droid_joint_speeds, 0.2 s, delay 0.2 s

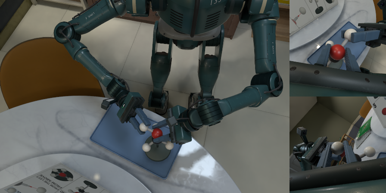R joints 50 63 -77 115 -84 -27 15, 522 -144 211, 76 62 18, 53 -45 -72, 30. L joints 63 10 -52 81 -106 71 -23, 536 -98 197, 14 -72 -68, -98 -19 0, 36. Torso joints 334. Base. Camera 787 -62 967, -45 -11 -89, -12 99 -6

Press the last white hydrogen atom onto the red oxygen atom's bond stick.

[-0.01, 0.10, 0.01, 0.06, -0.07, 0.00, 0.09, 1.00, -0.01, 0.04, 0.01, 0.00, 0.02, 0.00, -0.04, 0.99, 0.000, 0.000, 0.000, 0.00]
